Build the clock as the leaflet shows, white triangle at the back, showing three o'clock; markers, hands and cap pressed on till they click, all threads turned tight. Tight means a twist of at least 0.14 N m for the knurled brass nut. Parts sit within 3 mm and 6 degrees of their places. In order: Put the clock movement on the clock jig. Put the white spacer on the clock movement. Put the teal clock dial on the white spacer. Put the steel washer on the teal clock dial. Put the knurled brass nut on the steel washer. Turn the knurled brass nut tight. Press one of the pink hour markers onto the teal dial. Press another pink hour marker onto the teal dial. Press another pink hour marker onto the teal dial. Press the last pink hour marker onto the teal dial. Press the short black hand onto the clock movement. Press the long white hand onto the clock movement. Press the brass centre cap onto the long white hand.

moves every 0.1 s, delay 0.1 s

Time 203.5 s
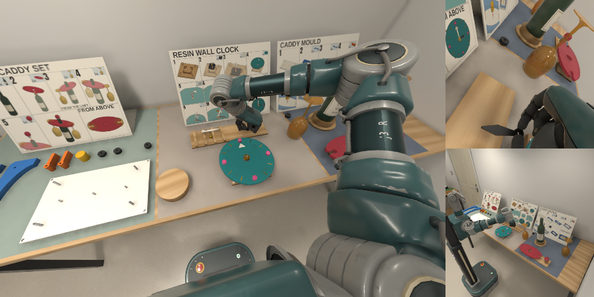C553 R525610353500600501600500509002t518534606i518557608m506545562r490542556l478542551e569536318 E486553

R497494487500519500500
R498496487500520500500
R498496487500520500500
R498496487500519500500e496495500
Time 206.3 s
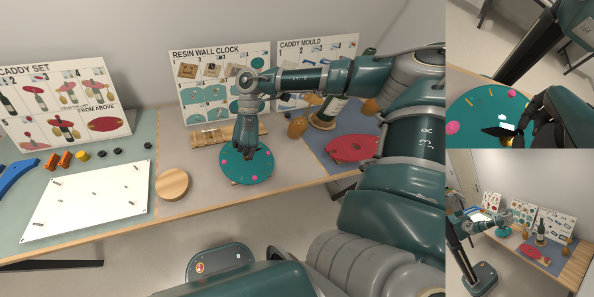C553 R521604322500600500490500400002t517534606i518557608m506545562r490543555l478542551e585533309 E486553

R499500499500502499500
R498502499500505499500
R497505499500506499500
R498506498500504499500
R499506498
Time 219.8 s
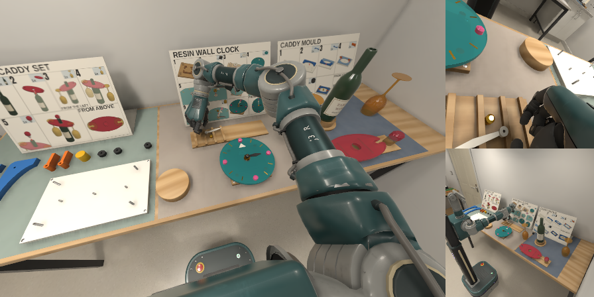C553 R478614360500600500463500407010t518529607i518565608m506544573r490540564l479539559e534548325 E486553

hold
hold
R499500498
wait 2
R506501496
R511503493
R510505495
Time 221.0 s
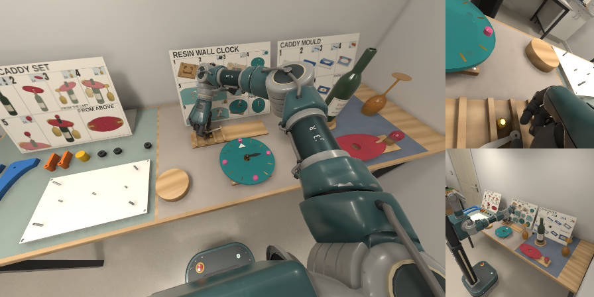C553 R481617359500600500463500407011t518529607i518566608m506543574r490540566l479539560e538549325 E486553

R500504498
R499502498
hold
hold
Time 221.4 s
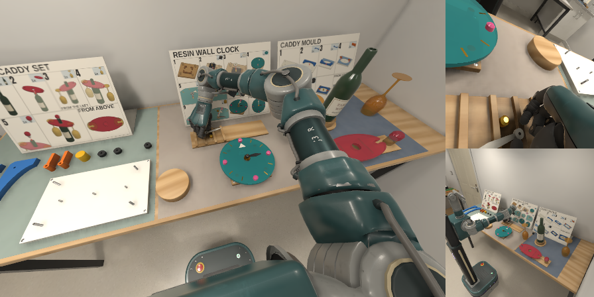C553 R481620359500600500463500407011t518529607i518566608m506543574r490540566l479539560e538550326 E486553

Rt500503500i500497500
Rt500505500i501495500
R500500499
Ri501495500
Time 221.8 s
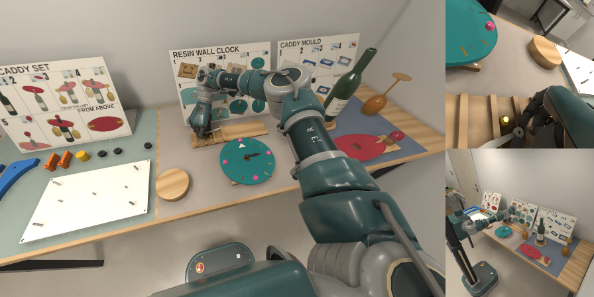C553 R481620359500600500464500407006t518532607i518562608m506543574r490540566l479539560e538550326 E486553

Ri500495500
Rt500501500
Rt500499499i500500499
Rt500502498i500498499m500500498r500501498l500500498
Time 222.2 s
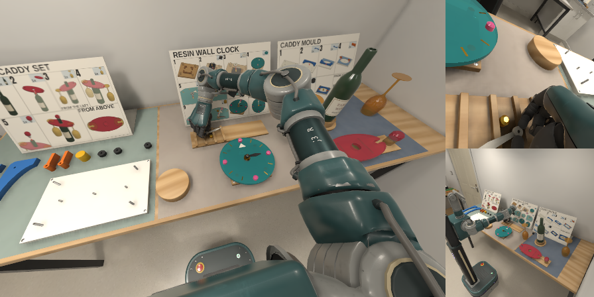C553 R481620359500600500464500407003t518533607i518559608m506544574r490540566l479539560e538550326 E486553

Rt501504497i501497498m500500497r500500497l501500497
Rm500500497
R499499498t501504498i501495498m500500497r500500497l501501497
Rt500502500i500497499m500500497r500500497
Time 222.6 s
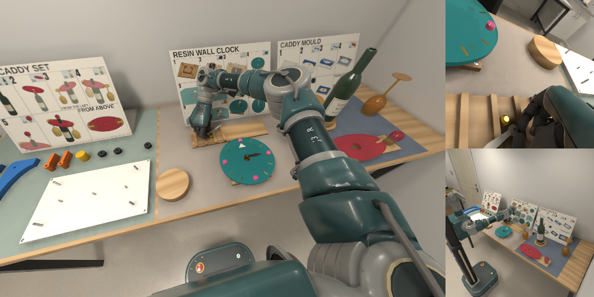C553 R481620359500600500464500407000t518536604i519556606m506544571r490540563l479539557e538550326 E486553

Rt499499502i499500502m500500504r500500504l500500503
R500499499t499502502i500498502l500499504
hold
Rt500504501i501496500
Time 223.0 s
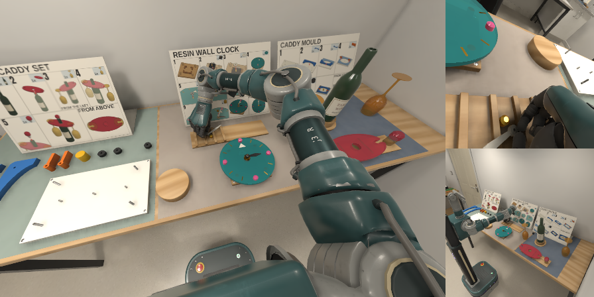C553 R481620359500600500464500407000t518538606i519554608m506543574r490540566l479539559e538550326 E486553

Rt500504501
Rt500496500i499506500
Rt500490501i498512500
R499496498t500489500i498512500
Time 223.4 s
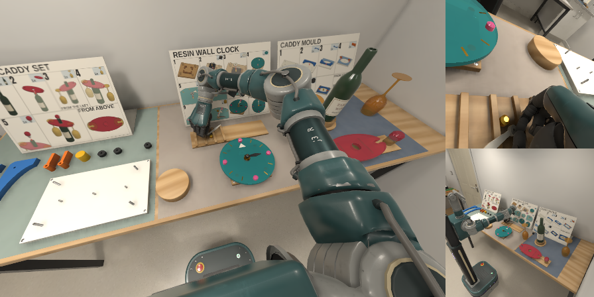C553 R481620359500600500464500407000t517538607i519555608m506544575r490540566l479539560e538550326 E486553

R499487498
R500481499
R500486499
hold
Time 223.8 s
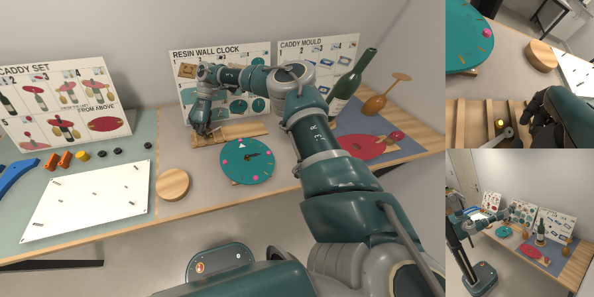C553 R481614359500600500464500407010t517529607i518565608m506544575r490540566l479539560e539547325 E486553

hold
R499490499500499500500
R499482498500497500500
R499485498501492500500
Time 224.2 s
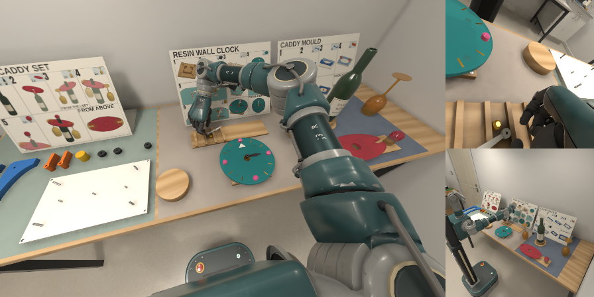C553 R481611359500600500465500406010t517529607i518565608m506544575r490540566l479539560e538546325 E486553

R500495498500486500500
R499501499500483500500
R499502498500483499500
R499502498500483499500
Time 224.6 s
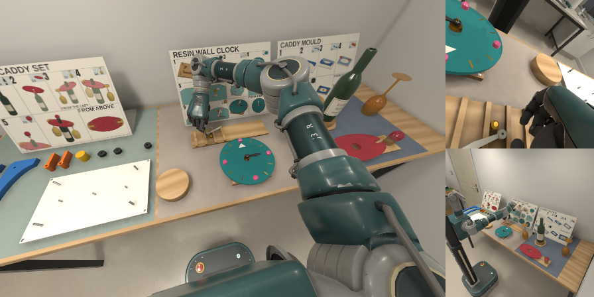C553 R481610359499600500483500401010t517529607i518565608m506544575r490540566l479539560e534546325 E486553

R500502498500483500500
R500502498500483500500
R500502498500483499500
R499503498500484499500
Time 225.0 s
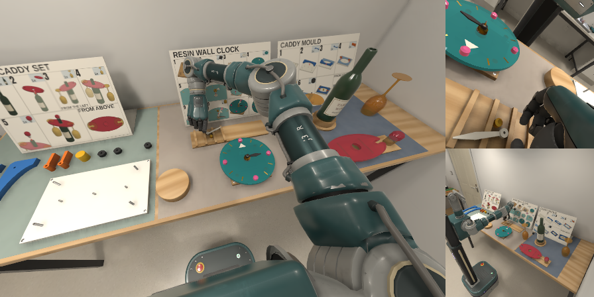C553 R481611359500600500511500401010t517529607i518565608m506544575r490540566l479539560e527547325 E486553

R499504498500486500500
R500507498500492500500
R500508498
R500506499
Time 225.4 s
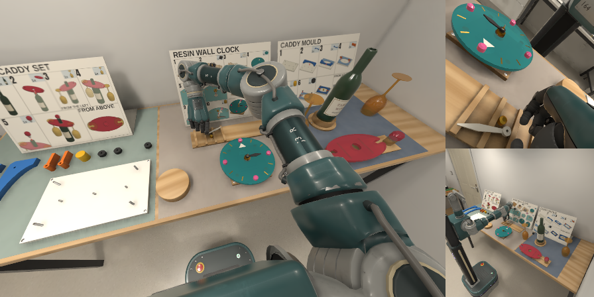C553 R481614358500600500524500403010t517529607i518565608m506544575r490540566l479539560e524548324 E486553

hold
hold
hold
R503501496
R507502494
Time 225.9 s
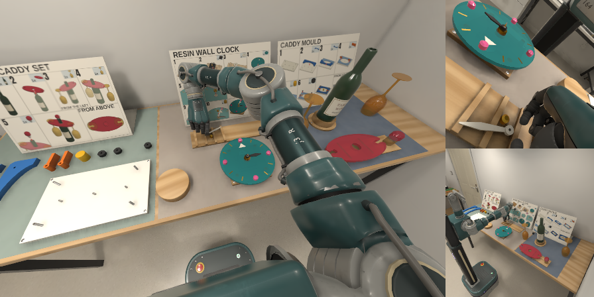C553 R481615358500600500524500403010t517529607i518565608m506544575r490540566l479539560e524549324 E486553

R506504494
R502506497
R499509498
R499509499
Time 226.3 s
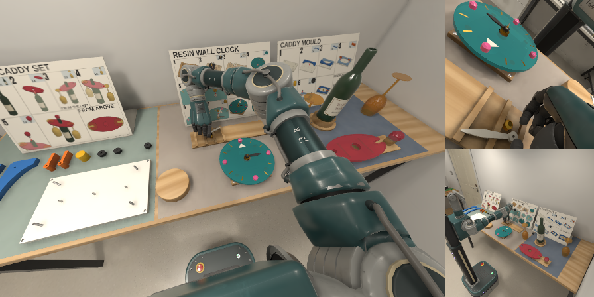C553 R483616357500600500524500403010t517529607i518565608m506544575r490540566l479539560e527549325 E486553

R500507498
R500504498
hold
hold
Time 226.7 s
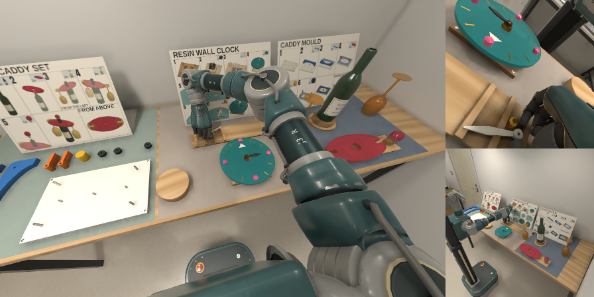C553 R483620357500600500524500403010t517529607i518565608m506544575r490540566l479539560e527551325 E486553

Rt500503500i500497500
R499500499t500505500i500495500
Ri501495500
Ri501494500
Ri501494500
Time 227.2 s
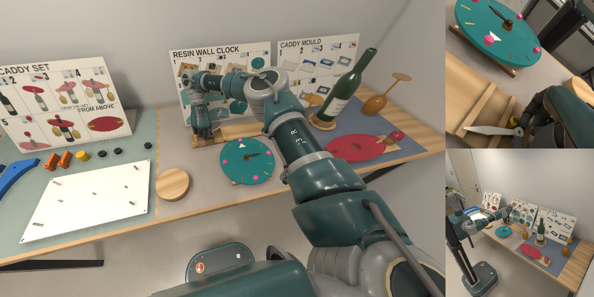C553 R483620357500600500524500403004t517533607i518561608m506543575r490540566l479539560e526551325 E486553

Rt500501500i500494500
Rt500499498i500499498m500500499r500500499
Rt501503497i501498497m500500497r500500497l500500498
Rt501506497i501494497l501500497
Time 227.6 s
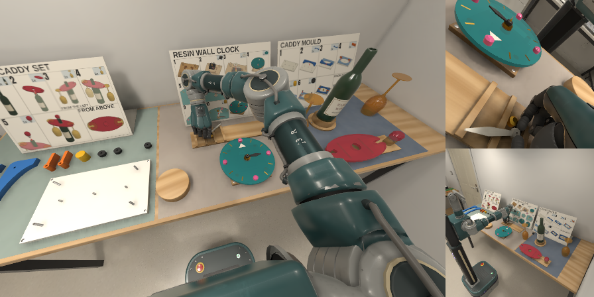C553 R483620357500600500524500403001t517533607i518556608m506543574r490540566l479539560e526551325 E486553

Rm500500497r500500497
Rm500500497r500500497l501501497
Rm500500497r500500497
Ri501494496m500500497r500500497l500500498
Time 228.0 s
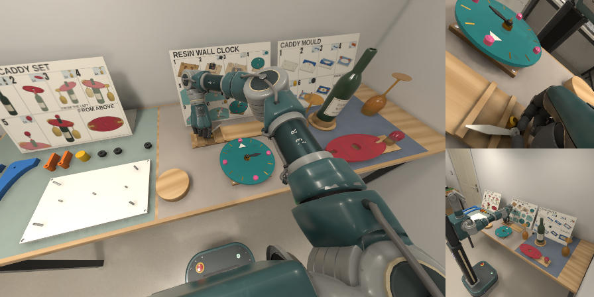C553 R483620357500600500524500403001t518534607i518556609m506544571r490540563l479539557e526551325 E486553

Rm500500497r500500497l500500498
hold
Rt500505498i501496498m500500498
Rt500502499i500499499m500500501r500500501
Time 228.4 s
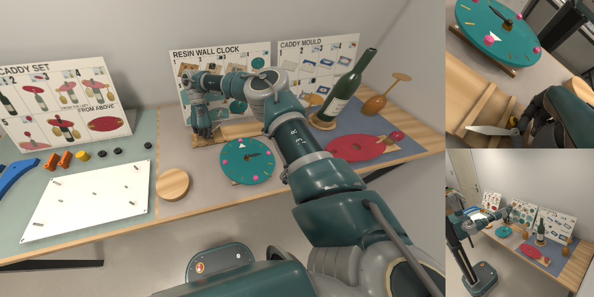C553 R483620357500600500524500403001t518534607i519556608m506544567r490540559l479540554e526551325 E486553

Rt500499500i500501500l500500501
Rt500498500i500502500
Rt500497500i500502500
Rt500494501i499507500m500500502r500500502l500500502
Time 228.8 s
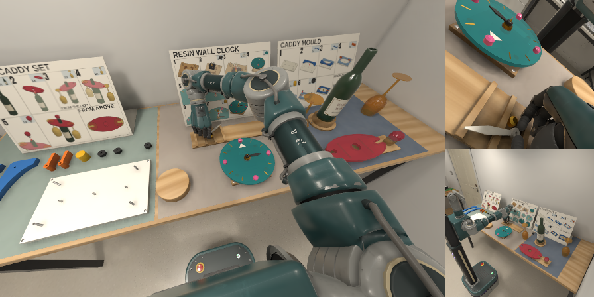C553 R483620357500600500524500403002t518533607i519557608m506544568r491540560l479540554e526551325 E486553

Rt500496500i499508500m500500504l500499503
Rt500498500m500500505r500500502l500499504
Rm500500504r500500502
Rr500500502
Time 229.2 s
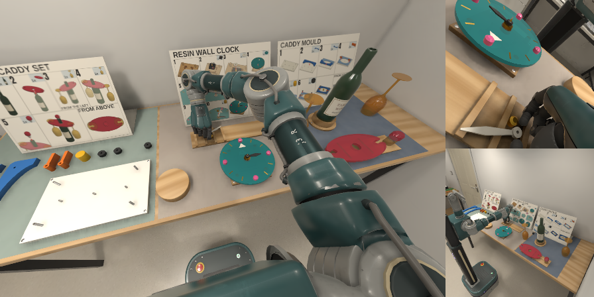C553 R483620357500600500524500403011t518528607i518565608m506543571r491539562l478539557e526551325 E486553

R500497499r500500502l501500501
R500488499i500499499m500500501r500500502
R500480498
R500484498
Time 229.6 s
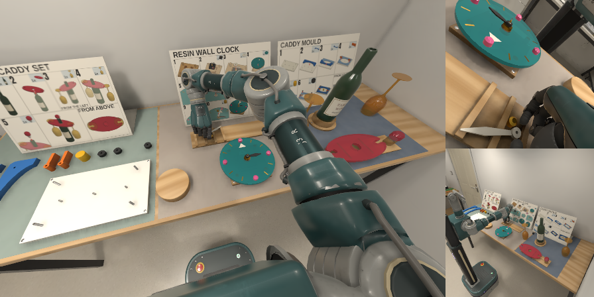C553 R483618357500600500524500403011t518528607i518566608m506543574r491539564l479539559e527550325 E486553

Rr499501501
hold
hold
hold
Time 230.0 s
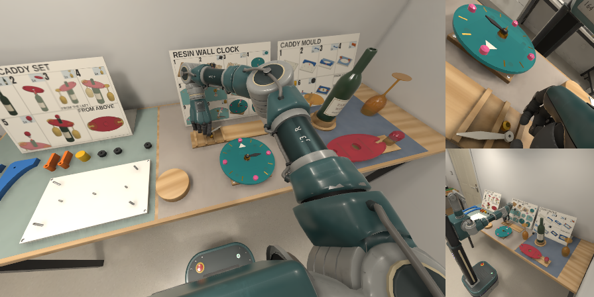C553 R483614357500600500524500403011t518528607i518565607m506543574r490540566l479539559e527548325 E486553

R499500499
hold
hold
hold
R502503499
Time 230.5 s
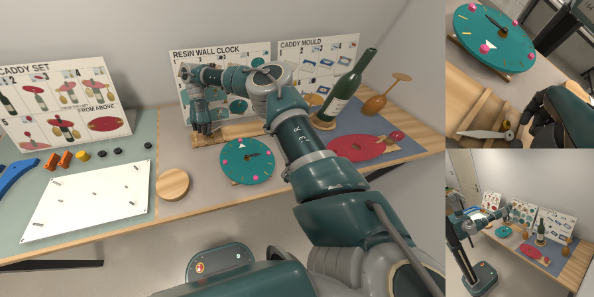C553 R483614357500600500524500403011t518528607i518565607m506543574r490540566l479539559e527548325 E486553

R503507499
R502511499
R500511499
R499508498
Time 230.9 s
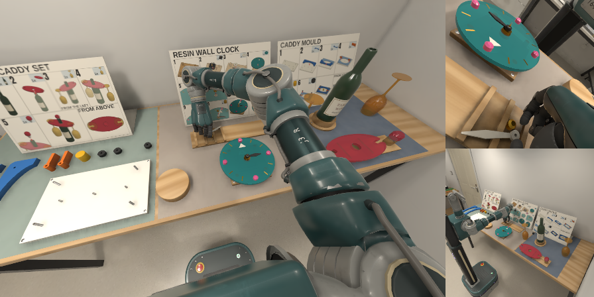C553 R484618357500600500524500403011t518528607i518565607m506543574r490540566l479539559e527550325 E486553

R500505498
hold
hold
Rt500503500i500498501
Rt500505500i501496501
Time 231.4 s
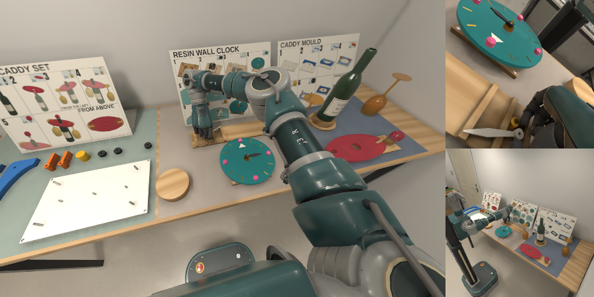C553 R484620357500600500524500403010t518528607i518565607m506543574r490540566l479539559e527551325 E486553

hold
R500501499i501495500
Rt500502500i500495500
Ri500495500
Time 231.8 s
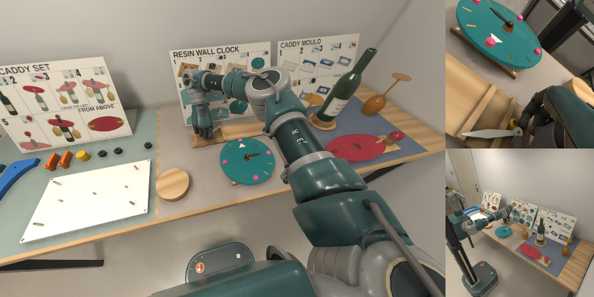C553 R484620357500600500524500403004t518533607i518561608m506543574r490540566l479539559e527551325 E486553

Rt500502499i500495500
Rt500503499i501495500
Rt500499499i500499499
Rt500501498i500498498m500500499r500500499
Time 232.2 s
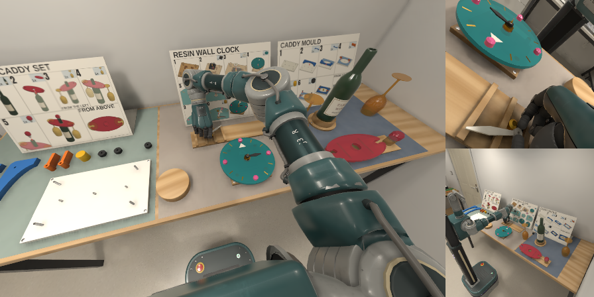C553 R484620357500600500524500403001t518534607i518558608m506543574r490540566l479539559e527551325 E486553

Rt501504497i501496497m500500497r500500497l500500498
Ri501496498l501500497
Ri501495498m500500497r500500497
Rm500500497r500500497l501501497
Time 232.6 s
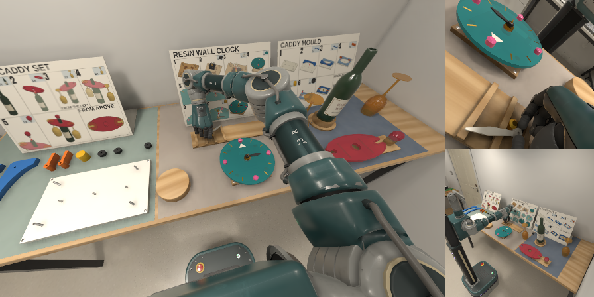C553 R484620357500600500524500403001t518534606i519558607m507543572r490540564l479539558e527551325 E486553

R500499499t500505498m500500497
Rm500500497r500500497l500500498
Rm500500497r500501497l500500498
Rt500503499i500497499m500500497l500500498
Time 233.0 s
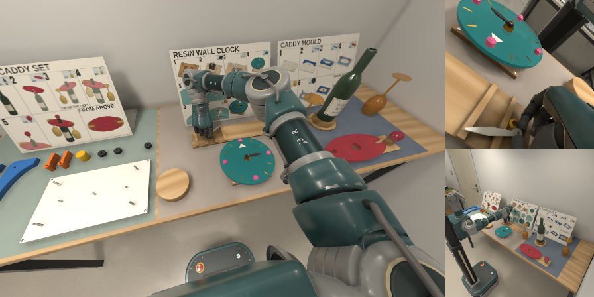C553 R484620357500600500524500403001t518534606i519557607m507544568r490540561l479540555e527551325 E486553

Rt500502499i500498499l500501499
R500498498m500501499r500501500
R501488497501499500500m500501501l500501501
R504478494501497500500m500500502r500501501e506482501
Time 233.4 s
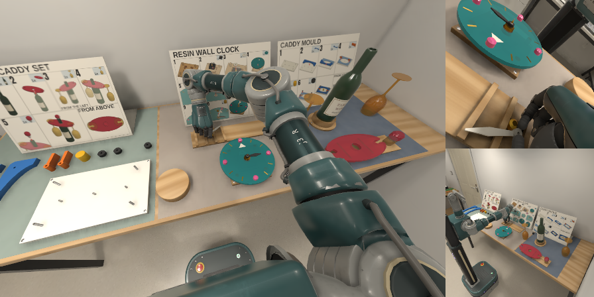C553 R484619357500600500524500403002t518534606i518557607m507544565r490541558l478540553e528550325 E486553

R510477488500491500500
R517484482499485500500
R521489479499481500500
R522489479500481500500i500497499
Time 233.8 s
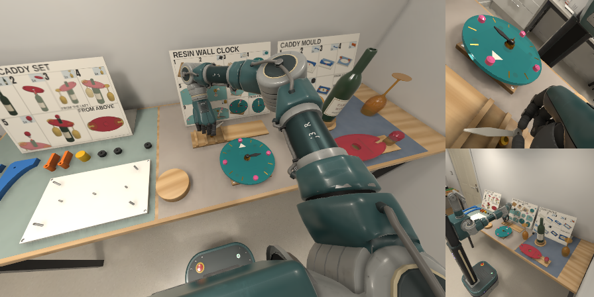C553 R488612353500600500535500406001t518534606i518557607m507544567r490542559l478541554e534543325 E486553

R522490478500481500500t501503499m500500499
R522490478500481499500t501504498i501496498r500500499l500500499
R522491478499481499500m500501498r500501498l500500498
R521491478499481499500t500505498i501495498m500501498
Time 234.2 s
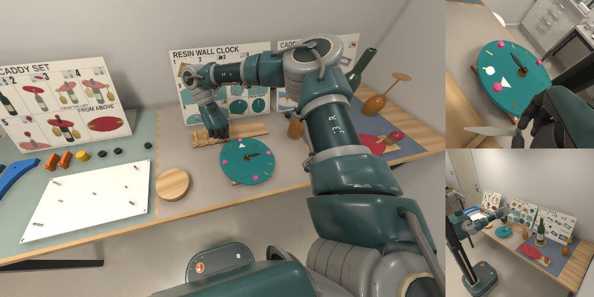C553 R497608344500600500560501420001t518534606i518557608m507544566r490542559l478541554e545536324 E486553

R521493478499481500500m500501498r500501498l500501498
R522493478500481500500t501506497m500501498
R522494478500481500500i501494497r499501498
R522494478500481499500
